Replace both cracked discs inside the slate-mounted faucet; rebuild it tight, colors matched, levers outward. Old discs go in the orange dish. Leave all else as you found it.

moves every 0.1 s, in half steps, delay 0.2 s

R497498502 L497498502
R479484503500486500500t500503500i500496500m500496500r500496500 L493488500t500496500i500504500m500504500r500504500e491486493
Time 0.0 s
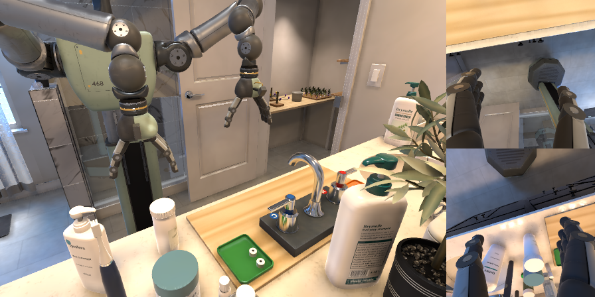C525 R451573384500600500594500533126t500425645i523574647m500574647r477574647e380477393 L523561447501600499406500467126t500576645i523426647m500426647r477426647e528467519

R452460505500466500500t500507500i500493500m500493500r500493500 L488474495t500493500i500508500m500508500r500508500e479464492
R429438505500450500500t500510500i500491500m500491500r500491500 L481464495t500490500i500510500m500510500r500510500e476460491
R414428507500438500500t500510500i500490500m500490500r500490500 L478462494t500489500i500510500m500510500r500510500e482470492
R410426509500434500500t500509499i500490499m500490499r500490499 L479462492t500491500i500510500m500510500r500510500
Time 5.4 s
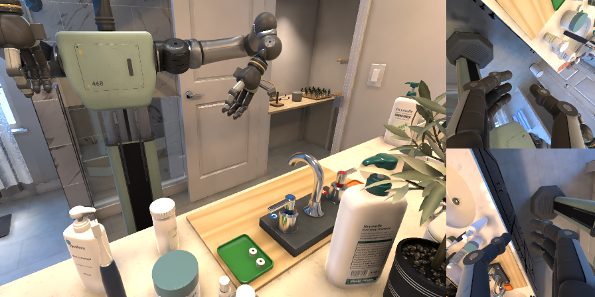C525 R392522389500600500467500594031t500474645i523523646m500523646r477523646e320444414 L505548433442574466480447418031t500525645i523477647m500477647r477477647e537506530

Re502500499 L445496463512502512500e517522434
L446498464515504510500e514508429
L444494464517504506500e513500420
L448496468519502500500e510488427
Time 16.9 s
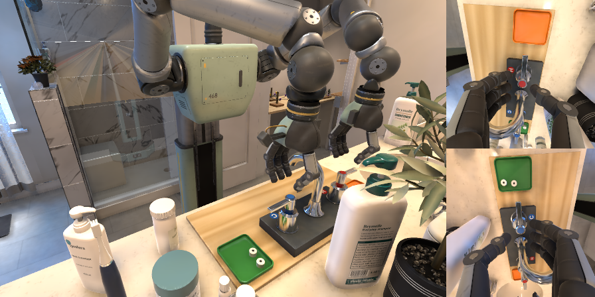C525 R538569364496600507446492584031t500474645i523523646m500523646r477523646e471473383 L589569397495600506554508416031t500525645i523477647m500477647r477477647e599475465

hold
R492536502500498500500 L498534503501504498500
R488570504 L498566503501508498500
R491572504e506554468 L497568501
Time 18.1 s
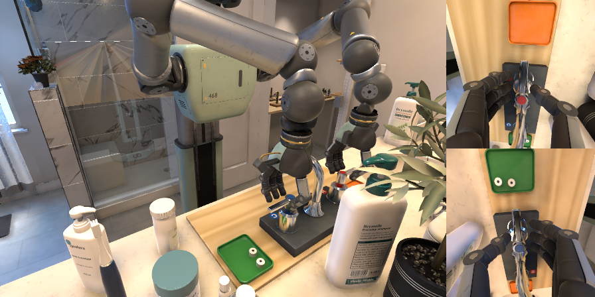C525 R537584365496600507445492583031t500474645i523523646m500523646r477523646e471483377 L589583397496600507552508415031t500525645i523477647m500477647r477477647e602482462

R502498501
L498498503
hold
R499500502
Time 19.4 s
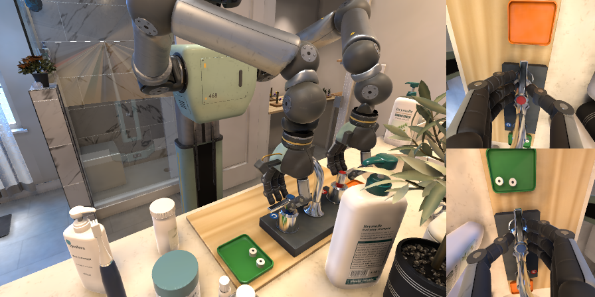C525 R537584364496600507445492583018t500481645i523517646m500517646r477518646e472483377 L589583397496600507552508415016t500518645i523484647m500484647r477484647e602482461

Rt500504500i500496500m500496500r500501500 Lt500501500i500505500m500505500
Rt500499500i500496500m500496500 Li500500499m500505500
Rt500499500i500501500m500496500 Lt500493497i500503498m500502498r500505498
Rt500506498i500498499m500498499r500497499 Lt500481492i500507497m500506497r500510496
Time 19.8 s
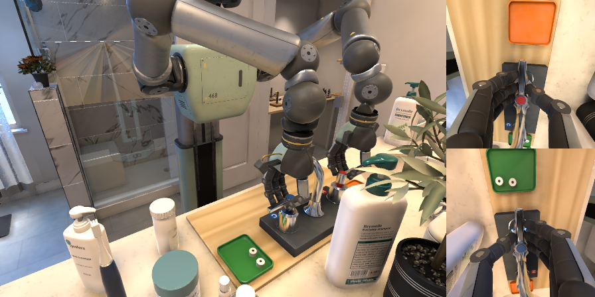C525 R537584364496600507445492583011t500484645i523514647m500513646r477518647e472483377 L589583397496600507552508415011t500518646i523488647m500489647r477485647e602482461

Rt500517493i500493497m500494497r500492497 Lt500472486i500513494m500511494r500515494
Rt500526487i500487495m500489495r500487495 Lt500472485i500515494m500514494r500516494
Rt500526485i500486494m500487494r500486495
Rt500525486m500486494 Li500515494
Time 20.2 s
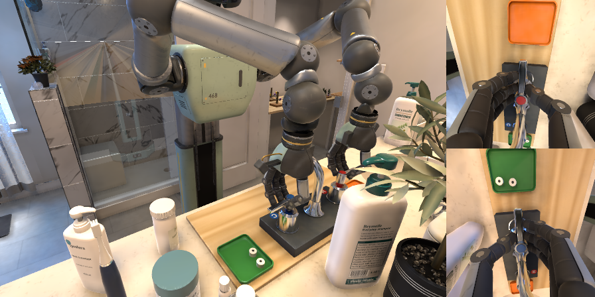C525 R537584364496600507445492583008t500486644i523512646m500512646r477517646e472483377 L589583397496600507552508415007t500515644i523489646m500490646r477486647e602482461

Lt500474486
Ri500486494
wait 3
R497496505 L497496505
hold
R497496505
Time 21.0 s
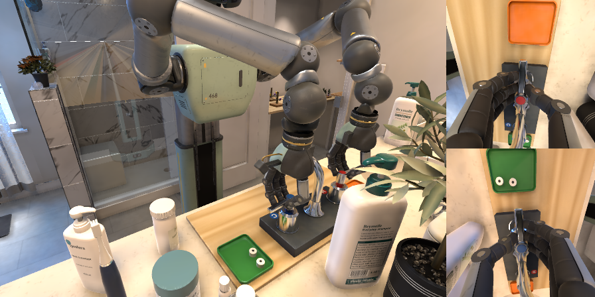C525 R537584364496600507445492583007t500487644i523512646m500512646r477516646e472483377 L589583397496600507552508415007t500515644i523489646m500490646r477486647e602482462

hold
hold
R491464506500498500500 L499464509499502502500
R484436511503494499500 L498436518500506504500
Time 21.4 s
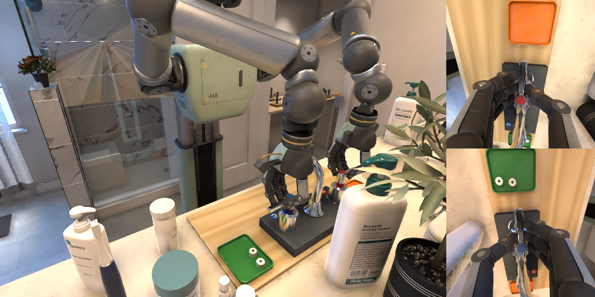C525 R537584365496600507445492583007t500487644i523512646m500512646r477516646e472483377 L589583397497600507552508415007t500515644i523489646m500490646r477486647e602482462

R457446523507484497500 L496448547500516507500
R431478534510472495500 L497480576500526512500
R413516539514464493500 L499516594499534516500
R404546543516460489500 L500544607499540521500e573542580
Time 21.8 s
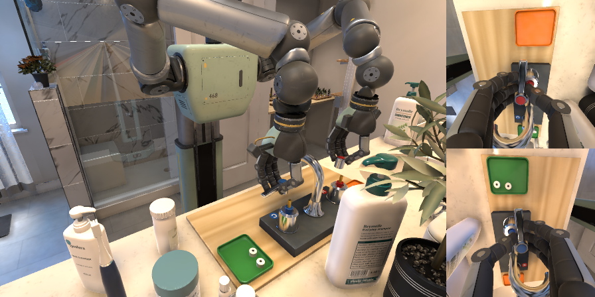C525 R529575369497599511436490576007t500487644i523512646m500512646r477516646e461477378 L588573406492599507541510409007t500515644i523489646m500490646r477486647e606476472

R404562546516460489500e402550468 L500562607499540521500e574560578
R403570547516460489500e402572468 L499572609496540521500e569574577
R405572544515462488500e406576476 L497572605494538520500e556572576
R412574541513466487500t500524487r500485494e414582483 L497572598494534517500e546576572
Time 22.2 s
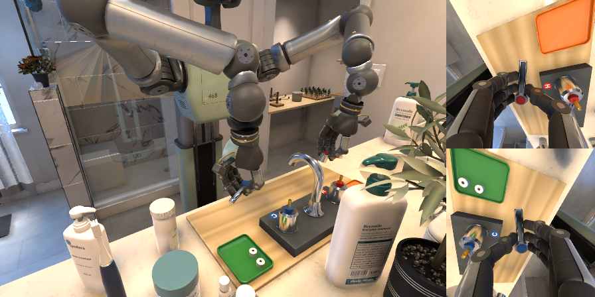C525 R508587379500598522415488551007t500487644i523512646m500512646r477516646e438487371 L588586429480597509510511401007t500515644i523489646m500490646r477486647e621488490

R436572530509474489500e442572487 L497570572495526511500e532568547
R463566517506486494500e479548492 L497566541497514508500e518556516
R484550506503494499500 L501550517500506504500i500516493r500517493e511542502
R496528502500498500500 L501528506e505530496
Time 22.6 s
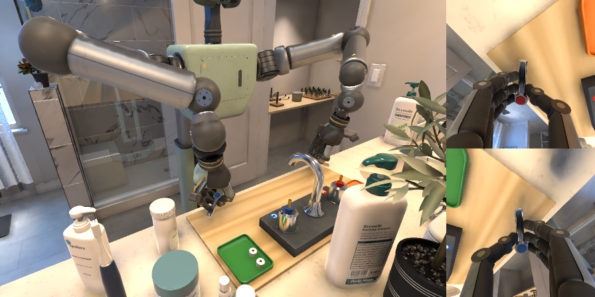C525 R494603386503595530406492533007t500487644i523512646m500512646r477516646e425502369 L587602445472596510490508401007t500514644i523489646m500490646r477486647e629502502

R499510502 L500508500
L498502503
L499500502
hold
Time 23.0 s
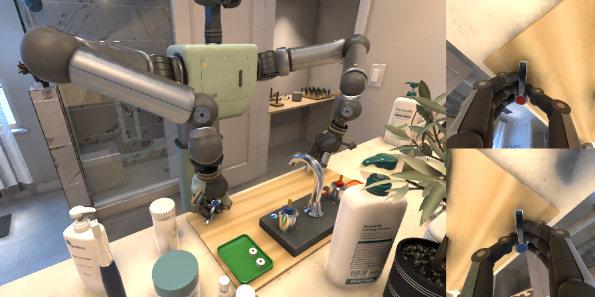C525 R494607386502596529406492532007t500487644i523512645m500512646r477516646e425503368 L588606446472595510489507401007t500515644i523490646m500490646r477486647e630506502

R500500500500500500500
hold
hold
hold
Rt500521490i500488496m500488495r500487495 Lt500478489i500512495m500512495r500515494
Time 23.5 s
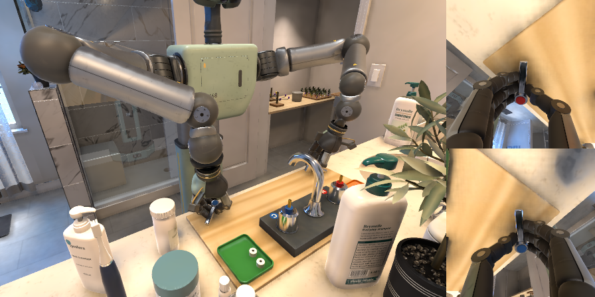C525 R494607386502596529406492532007t500487644i523512645m500512646r477516646e426503368 L588606446472595510489508401007t500515644i523490646m500490646r477486647e630506502

R499502502503502499500t500509496i500495498m500495498r500495498 L500500500500502500500t500490496i500505498m500505498r500506498
Rt500499500i500499500m500501500r500501500 Lt500501500i500500501m500499500r500499500
R497502501500502500500i500501500 Li500499500
R499500502500502500500
R499500502t500499500i500501500m500501500r500501500 L499498502500502500500t500501500m500499500r500499500
Rt500498500i500502500m500502500r500502500 Lt500502500i500498500m500498500r500498500
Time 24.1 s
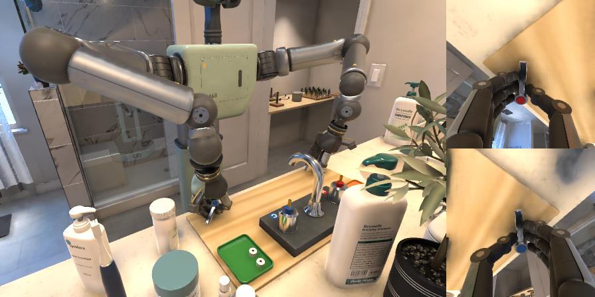C525 R494607386503595530406492533011t500485644i523513646m500513646r477518646e425504368 L588606445472596511489508401011t500517645i523488646m500488647r477484647e630506502

Rt500493500i500507500m500508500r500506500 Lt500506500i500493500m500493500r500494500
R499498502t500490500i500509500m500509500r500507500 Lt500510500i500489500m500489500r500493499
Rt500492500r500505500 Lt500507500i500491500
Rr500502500
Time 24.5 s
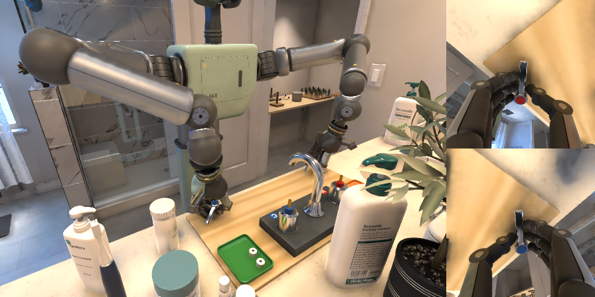C525 R494607386503595530406492533019t500481644i523517646m500518646r477522647e425504368 L588606445473596511488508401018t500520645i523484646m500484647r477480647e630506501

Rr500499500 Lt500501500r500499500
hold
L499500502
Rr500499500
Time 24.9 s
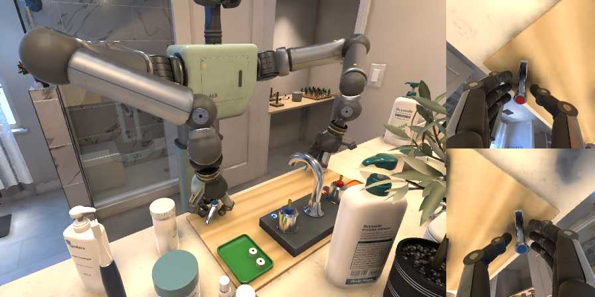C525 R494607386503595530406492533030t500475644i523523646m500523646r477525647e425504368 L588606445472596511488508401031t500525645i523477646m500477647r477476647e630506501

hold
hold
hold
R499460502t500498500i500502500m500502500r500501500 L499470502t500501500i500499500m500499500r500499500
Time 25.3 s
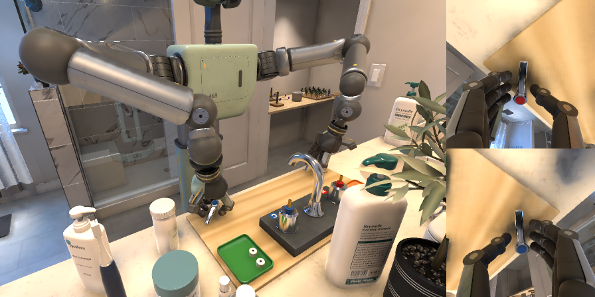C525 R494607386503595530406492533030t500475644i523523646m500523646r477524647e425504368 L588606445472596511488508401031t500525645i523477646m500477647r477476647e630506501

R499418502t500495500i500505500m500505500r500505500 L499440502t500504500i500495500m500496500r500496500
R498394503t500492500i500509500m500508500r500508500 L499422502t500508500i500492500m500492500r500492500
R500392504499504502500t500491500i500509500m500508500r500509500e487450520 L498420503t500509500i500491500m500491500r500491500
R508414498498518506500m500506500r500506500e503456514 L498424496499504502500r500494500
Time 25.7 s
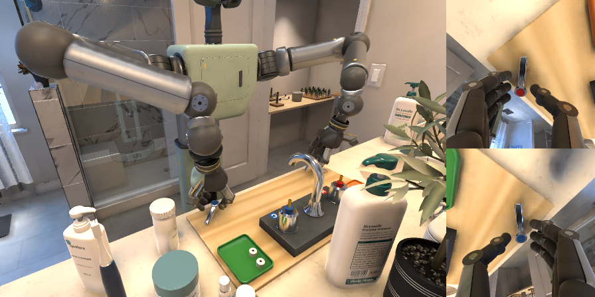C525 R494596386503595530406493533036t500472644i523526646m500526646r477526647e421498371 L588597445472596511488507401035t500527645i523474646m500474647r477474647e629501504

R520442494500536512500e520470506 L499430490497510501500
R534472488498556518500e534484495 L499444483496518500500
R543490485496574521500e547492490 L497462475491526499500e482458479
R547498482493584522500e552496488 L496478462487542499500e476452463
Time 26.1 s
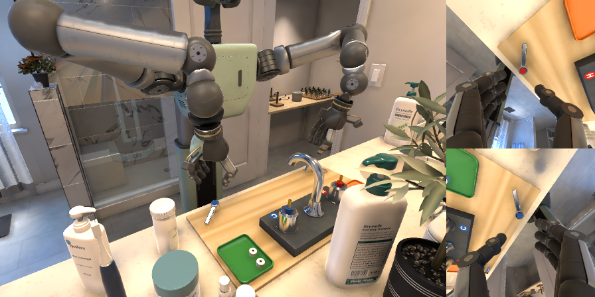C525 R497579385503596528415488551050t500465644i523533646m500533646r477533647e424491373 L588581444473596510482505402050t500535645i523467646m500467647r477467647e627495505

R547500482493586522500e553498491 L495490452483554496500e477464447
R546500484494586520500e553500491 L494498446482560495500e479476444
R548498483494588517500e551496495 L493500444482562495500e477480443
R546498484492588516500e551484502 L493500444483562496500e479490444
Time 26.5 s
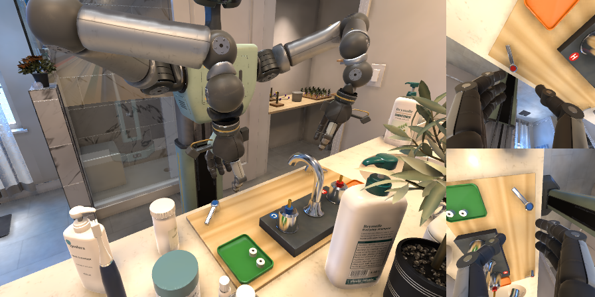C525 R507579380502598522464480591051t500465644i523534646m500533646r477533647e435490371 L587577435478597509450497413051t500535645i523467646m500467647r477467647e622486496

R546498484493588515500e553486503 L493498444484564495500e479494444
R547498485494590513500e552498500 L493498444484566495500e472488444
R547500485492590512500e552502500 L493500444487566494500
R546498484492588512500e555490507 L493498444488564492500
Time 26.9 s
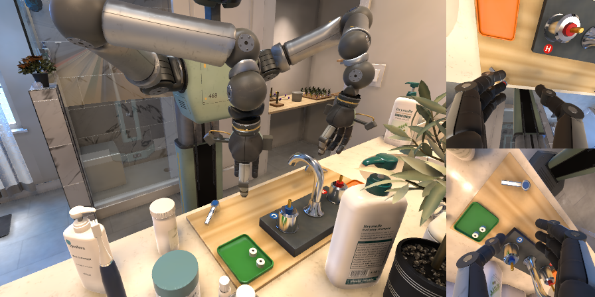C525 R518579376502599515531485594051t500465644i523534646m500533646r477533647e446488371 L586578421486599506415491448051t500535645i523467646m500467647r477467647e617483484

R547496482492590509500e555492507 L494498442488564492500
R546498484493588507500e550504503 L495498445490564494500
R547500485494588506500e553496510 L494498446491564492500
R548498483492590505500e554496513 L494498446494560491500
